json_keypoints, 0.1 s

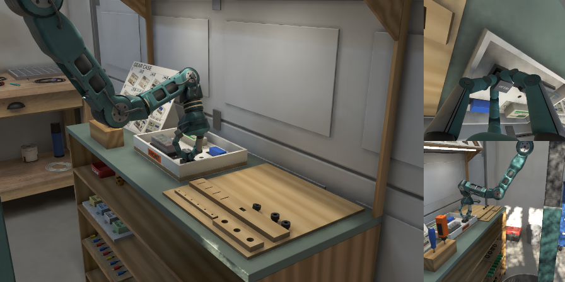R 507 50 905, 1 24 -97, 2 97 24, 14, tips 0 -4 150, 18 10 151, -19 11 151. Base. Camera -148 -1057 1389, 52 79 -32, 83 -56 -1
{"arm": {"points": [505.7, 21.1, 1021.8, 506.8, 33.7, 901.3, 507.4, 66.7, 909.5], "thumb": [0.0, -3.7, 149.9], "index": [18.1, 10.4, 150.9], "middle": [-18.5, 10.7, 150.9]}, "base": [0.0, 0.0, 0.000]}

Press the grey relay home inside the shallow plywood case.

{"arm": {"points": [505.5, 21.4, 1021.7, 506.7, 40.6, 902.8, 507.1, 60.0, 907.6], "thumb": [0.0, -0.4, 147.9], "index": [-2.9, 2.4, 138.9], "middle": [2.5, 3.7, 138.9]}}
